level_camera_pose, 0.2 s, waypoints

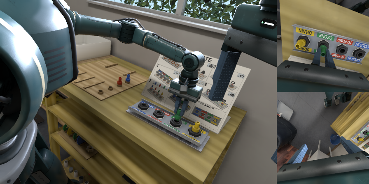R 148 116 193, 0 100 0, -21 0 98, 110. L 216 392 626, 1 100 0, -81 0 59, 15. Base. Camera 1341, 6 46 88, 99 -13 0
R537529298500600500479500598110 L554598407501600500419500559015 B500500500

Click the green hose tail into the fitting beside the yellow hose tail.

L554599407501600500419500559008
